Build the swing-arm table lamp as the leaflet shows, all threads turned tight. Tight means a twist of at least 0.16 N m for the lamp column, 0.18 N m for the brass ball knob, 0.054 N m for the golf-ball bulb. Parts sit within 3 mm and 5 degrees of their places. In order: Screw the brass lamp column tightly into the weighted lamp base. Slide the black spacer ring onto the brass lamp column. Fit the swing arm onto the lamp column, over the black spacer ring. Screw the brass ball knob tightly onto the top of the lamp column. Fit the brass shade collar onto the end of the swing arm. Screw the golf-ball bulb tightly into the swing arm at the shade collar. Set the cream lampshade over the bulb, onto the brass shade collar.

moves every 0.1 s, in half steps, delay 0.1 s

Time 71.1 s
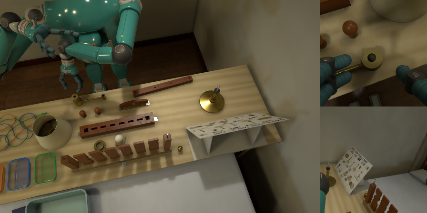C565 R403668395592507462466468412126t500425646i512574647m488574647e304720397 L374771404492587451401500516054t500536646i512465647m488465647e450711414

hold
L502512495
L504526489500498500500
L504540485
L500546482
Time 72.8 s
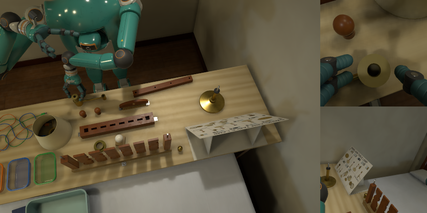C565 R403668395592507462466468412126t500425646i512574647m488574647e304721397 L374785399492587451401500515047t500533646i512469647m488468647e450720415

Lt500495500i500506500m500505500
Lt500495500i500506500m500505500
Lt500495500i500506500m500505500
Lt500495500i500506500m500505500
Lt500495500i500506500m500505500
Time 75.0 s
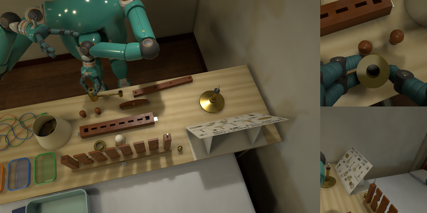C565 R403668395592507462466468412126t500425646i512574647m488574647e304721397 L409763397491586451401500517026t500522645i512479647m488480646e491704423

L614462496
L616462497
L616464497
L616464497502502499500
L615462495
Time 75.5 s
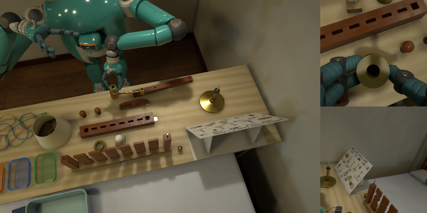C565 R403668395592507462466468412126t500425646i512574647m488574647e303721397 L437754397490586451402499518026t500522645i512479647m488480646e515697442

L615462495e557468614
L616462497499500498500
L616462497499502498500
L616464497
L615464495
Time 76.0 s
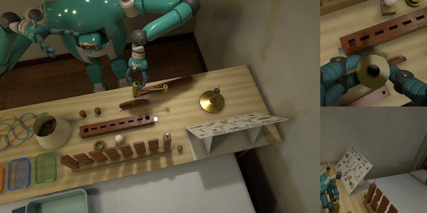C565 R403668395592507462466468412126t500425646i512574647m488574647e303721397 L468744396490587451402500520026t500522645i512479647m488480646e530690473

L616464497499502498500
L616464497
L616464497
L616466497
L616466497499502498500
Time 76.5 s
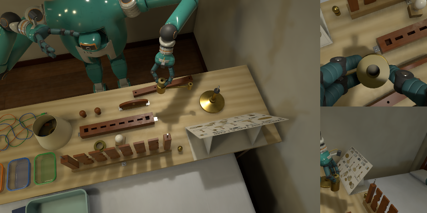C565 R403668395592507462466468412126t500425646i512574647m488574647e303721397 L502734395489587451402500521026t500522645i512479647m488480646e532687495

L612474497
L607482497499502498500
L590494499
L571504499
L546510498
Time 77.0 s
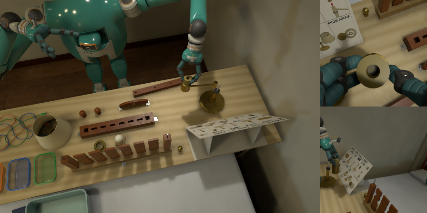C565 R403668395592507462466468412126t500425646i512574647m488574647e304721397 L530729394489587451403500523026t500522645i512479647m488480646e532687497

L526514499
L511508499
L503502501
hold
hold
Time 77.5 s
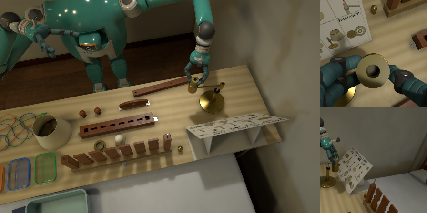C565 R403668395592507462466468412126t500425646i512574647m488574647e304720397 L535731394489587451403500523026t500522645i512479647m488480646e533688496

L497504504504500498500
L497510508505500497500
L494516510507502497500
L493518512508500494500
L492516511508500494500
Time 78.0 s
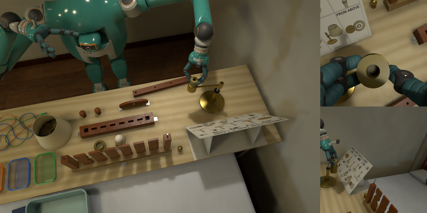C565 R403668395592507462466468412126t500425646i512574647m488574647e304720397 L534734396491589455403501523026t500522645i512479647m488480646e533688496

L495512509507500497500
L498508505505500497500
L499502503
hold
hold
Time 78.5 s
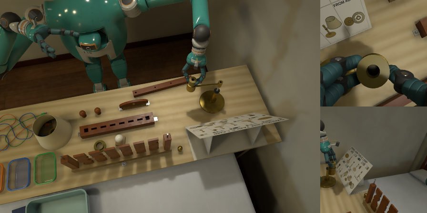C565 R403668395592507462466468412126t500425646i512574647m488574647e304721397 L533737398493591459403503523026t500522645i512479647m488480646e533688496

hold
L500500500
L499504498
L500506500
L500508500
L498510501501500497500
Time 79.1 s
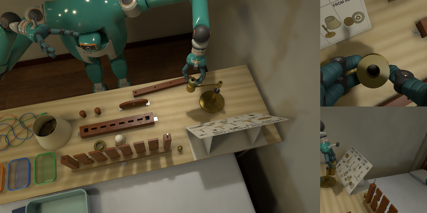C565 R403668395592507462466468412126t500425646i512574647m488574647e304721397 L533738397493591459403503523026t500522645i512479647m488480646e533689496

L497510499
L497510499
L498510501501500497500
L498510501
L500508500
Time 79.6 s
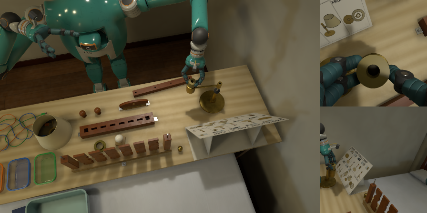C565 R403668395592507462466468412126t500425646i512574647m488574647e304721397 L533741397495591460403505523026t500522645i512479647m488480646e533689495

L500508500
L503506501
L503504501
L504502500499500503500
L503502501
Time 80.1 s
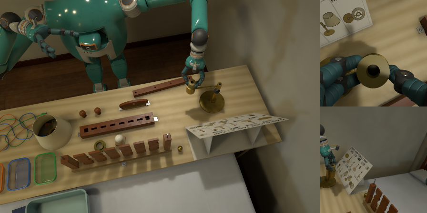C565 R403668395592507462466468412126t500425646i512574647m488574647e304721397 L533743397495591460403505523026t500522645i512479647m488480646e533689495

L503504501
L501506502
Le498494501
L500500500
hold
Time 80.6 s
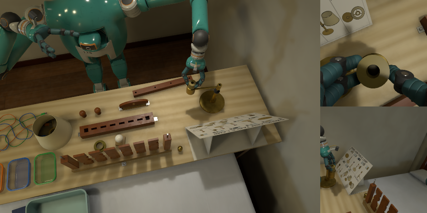C565 R403668395592507462466468412126t500425646i512574647m488574647e303720397 L534743397494591459403504523026t500522645i512479647m488480646e533689496

hold
hold
hold
L500502500
L500506500
L500510500
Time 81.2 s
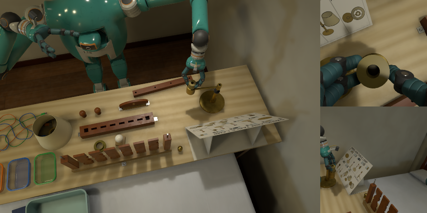C565 R403668395592507462466468412126t500425646i512574647m488574647e303721397 L534744397494591459403504523026t500522645i512479647m488480646e533689495

L500510500
L500510500
L500510500
L500510500
L500508500
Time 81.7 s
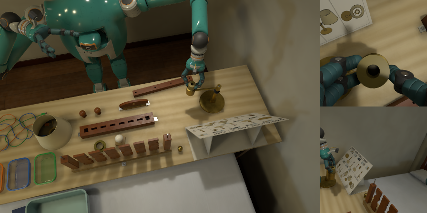C565 R403668395592507462466468412126t500425646i512574647m488574647e303721397 L534747397494591460403504523026t500522645i512479647m488480646e533689495

L500508500
L500510500501500502500
L501510502
L500508500
L498506501
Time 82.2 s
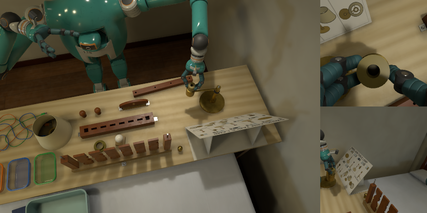C565 R403668395592507462466468412126t500425646i512574647m488574647e303720397 L534750397493591460403503523026t500522645i512479647m488480646e533690495

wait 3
Lt500484494i500515495m500511497
L503498501t500497499i500503499m500502499
Lt500501500i500499500m500499500
L500496500t500502500i500497500m500497500
L501490502t500502500i500496500m500496500
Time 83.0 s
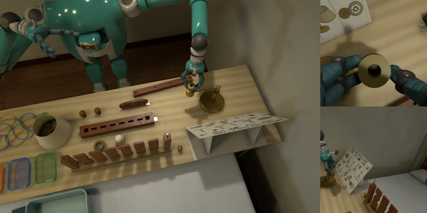C565 R403668395592507462466468412126t500425646i512574647m488574647e303721397 L534750397494591460403503523029t500525646i512478647m488479646e533690495

L501482506t500504500i500493500m500494500
L503472510t500505500i500495500
L501462511m500496501
L502456513t500501500
L501458511
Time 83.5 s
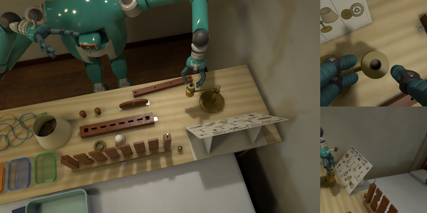C565 R403668395592507462466468412126t500425646i512574647m488574647e303721397 L534743400494591460403503523042t500531646i512471647m488473646e533688498

L502466508
L501476506
L500488504
hold
hold
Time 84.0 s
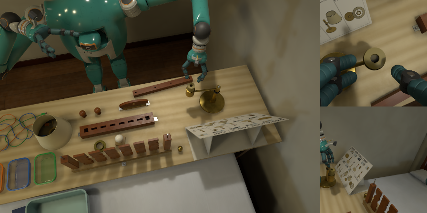C565 R403668395592507462466468412126t500425646i512574647m488574647e303721397 L534736402494591460403503523042t500530646i512471647m488472647e532687499

hold
B500501497
B499506489
B497513476
B495519464
L505500502 B494524453
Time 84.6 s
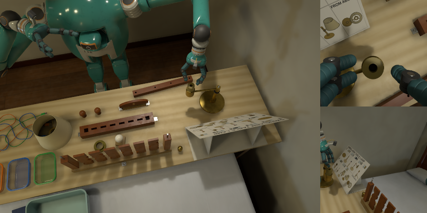C565 R401668396590507458462468413126t500425646i512574647m488574647e303721402 L532736396492591460404503528042t500530646i512471647m488472647e535687495

B494529444
B494533438
L502502499 B494535434
B493535433
B493534434
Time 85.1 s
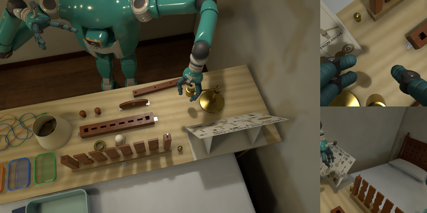C565 R396668404577507437442468425126t500425646i512574647m488574647e301721436 L523736372482591464414503551042t500530646i512471647m488472647e550687466

B494532437
B495530442
B495526450
B495520460
B497514472
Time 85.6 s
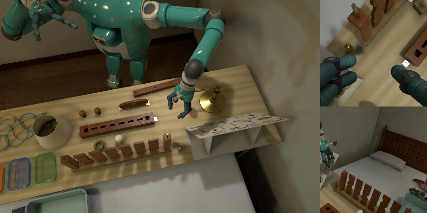C565 R393668411563507422428468439126t500425646i512574647m488574647e306721462 L511737354475591468426503567042t500530646i512471647m488472647e555687440

B498508485
hold
hold
hold
hold
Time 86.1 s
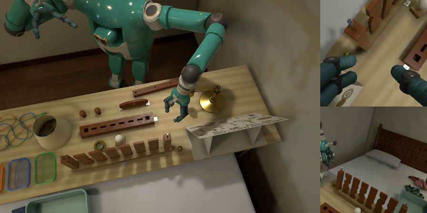C565 R392668412560507421426468441126t500425646i512574647m488574647e307721465 L508736352474591469428503569042t500530646i512471647m488472647e556687437

hold
L504510489505502496500t500501500i500499500m500498500
L507520479511502490500
L513530467517504485500
L517540456521504483500
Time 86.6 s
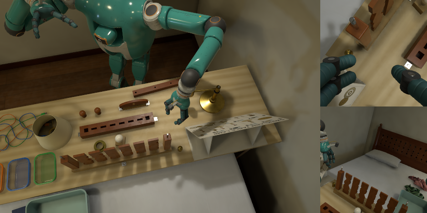C565 R392668412560507421426468441126t500425646i512574647m488574647e307721465 L510739349478594474429503570043t500531646i512470647m488470647e554688433

L522550449524506480500
L525554446524508477500
L522554449521508479500
L522556454515508484500
L523556460510508489500
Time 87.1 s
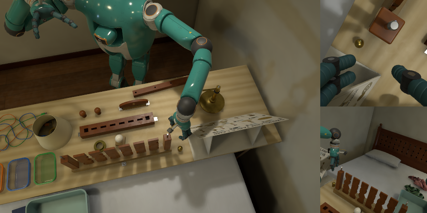C565 R392668412560507421426468441126t500425646i512574647m488574647e307720465 L516754335495600496434500576044t500531646i512470647m488470647e536698410

L522554467505508491500
L518554473502504495500
L515552480501498497500
L512548488501494497500
L507540492499494498500
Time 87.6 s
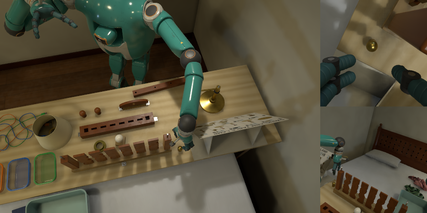C565 R392668412560507421426468441126t500425646i512574647m488574647e307720465 L521769328500600500436500577044t500531646i512470647m488470647e527707403

L505530496500494500500
L503520496500494500500
L502512499
hold
hold
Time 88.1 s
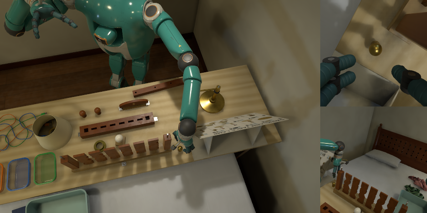C565 R392668412561507421426468441126t500425646i512574647m488574647e307720465 L522774328500600500433500574044t500531646i512470647m488470647e525709402

hold
L498514501500494500500
L497530504500488500500
L495546504498488501500
L496554502498490501500
L498558501
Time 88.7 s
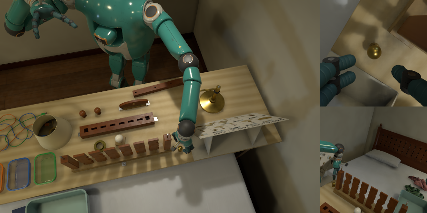C565 R392668412561507421426468441126t500425646i512574647m488574647e307721465 L521779328500600500428500570044t500531646i512470647m488470647e526712402

L498556501
L500548500
L500540500
L502528499
L500520500
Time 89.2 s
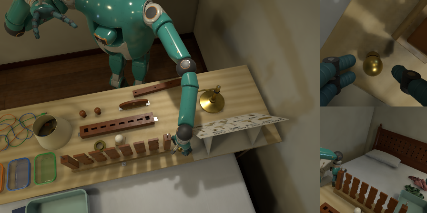C565 R392668412561507421426468441126t500425646i512574647m488574647e307720465 L521794328500600500427500568044t500531646i512470647m488470647e523720401

L500510500
hold
hold
hold
Lt500495500i500506500m500506500
hold
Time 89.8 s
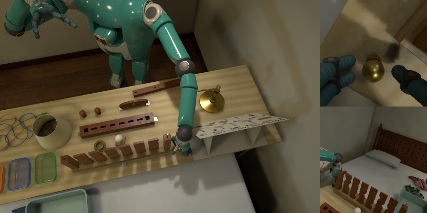C565 R392668412561507421426468441126t500425646i512574647m488574647e307721465 L521796328500600500427500568044t500531646i512470647m488470647e523721401

Lt500495500i500506500m500506500
Lt500495500i500506500m500506500
Lt500495500i500506500m500506500
Lt500495500i500506500m500506500
Lt500495500i500506500m500506500
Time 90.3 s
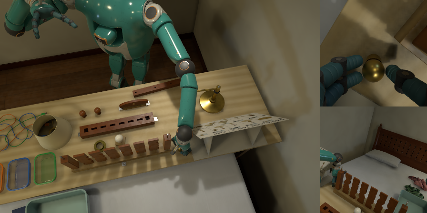C565 R392668412561507421426468441126t500425646i512574647m488574647e307721465 L521796328500600500427500568026t500523646i512480647m488480647e523721401

Lt500495500i500506500m500506500
Lt500499499i500502499m500502499
Lt500495498i500504498m500504498
Lt500490496i500507497m500507497
Lt500487496i500509497m500508497
L500494500t500488496
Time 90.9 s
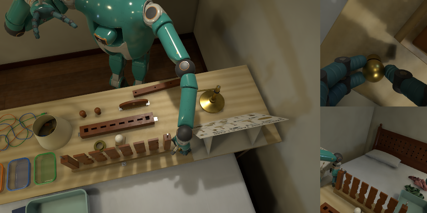C565 R392668412561507421426468441126t500425646i512574647m488574647e307721465 L521796328500600500427500568020t500520646i512483647m488483647e523721401

L500482500m500508497
L500466500
L498454501
L498444501
L500434500
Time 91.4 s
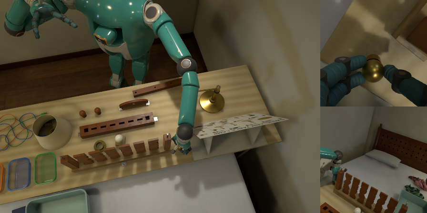C565 R392668412561507421426468441126t500425646i512574647m488574647e307720465 L521790328500600499427500568019t500519645i512483647m488483646e525717402

L498428501
L495426507
L490424516
L484420526e527450520
L477416535e530448525
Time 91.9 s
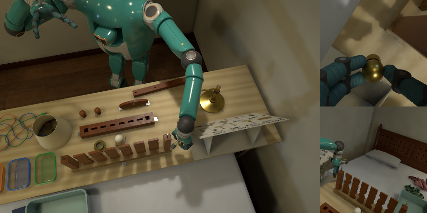C565 R392668412561507421426468441126t500425646i512574647m488574647e307721465 L519768331500600499427500568019t500519645i512483647m488483646e531704406

L473414544e533452531
L469412551e533458531
L468416553e527462529
L469418551e519462526
L473422544
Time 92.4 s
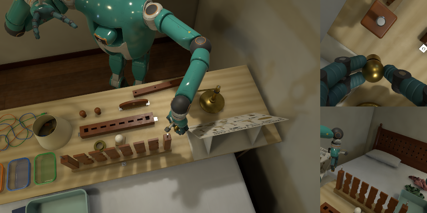C565 R392669412561507421426468441126t500425646i512574647m488574647e307721465 L513748342500600499427501568019t500519645i512483647m488483646e538694412

L478440537
L483458528
L488472517
hold
hold
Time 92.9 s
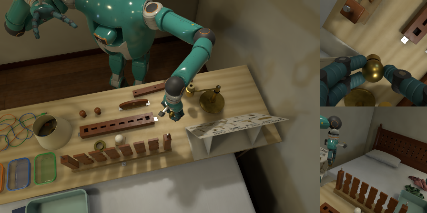C565 R392668412561507421426468441126t500425646i512574647m488574647e307721465 L507732351500600499427501568019t500519645i512483647m488483646e541688417

L500500500
hold
B500500503
B500502511
B499505522
L504500498 B498509533
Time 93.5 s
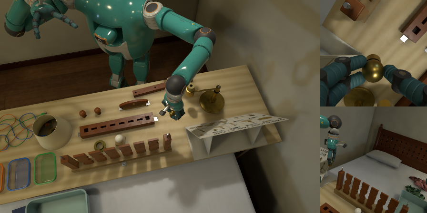C565 R393668412562507422427468440126t500425646i512574647m488574647e308721463 L509732352500600499426501567019t500519645i512483647m488483646e542688418

B497512544
B497514554
B497515562
B496517568
B495518573
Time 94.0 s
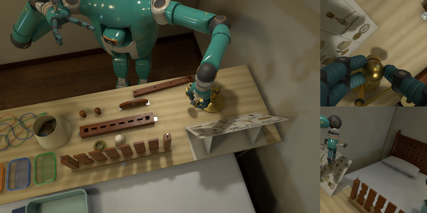C565 R419668405576507435441468426126t500425646i512574647m488574647e328721436 L545732370500600499414501551019t500519645i512483647m488483646e566688444

L501500502 B495519577
B495520579
B495520579
B495519576
B496518572
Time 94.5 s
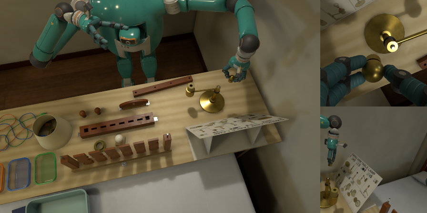C565 R458668405591507460464468412126t500425646i512574647m488574647e362721408 L589732408500600499403500524019t500519645i512483647m488483646e588688486

B496516567
B496514560
B497513552
B498511542
B499508531
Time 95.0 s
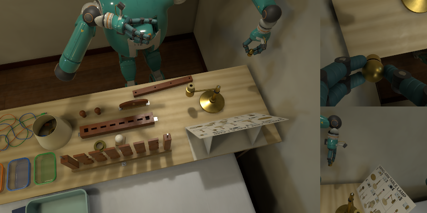C565 R488668413598507482485468407126t500425646i512574647m488574647e391721395 L614732446500600499400500501019t500519645i512483647m488483646e595688519

B499505520
hold
hold
hold
hold
